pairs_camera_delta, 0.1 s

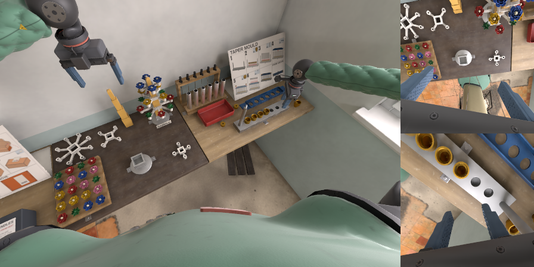R 453 -170 928, 0 52 85, 17 -84 51, 49. L -311 -164 540, 0 52 85, 99 -10 6, 110. Base. Camera 840, 0 -52 -85

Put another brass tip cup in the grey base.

R: position x=+53 y=-8 z=-8 rotation rx=-0.1 ry=-0.2 rz=-0.1 | L: position x=+1 y=+0 z=+0 rotation rx=-0.1 ry=+0.0 rz=+0.0 | base forward=+0 left=+0 turn_left=+0.0
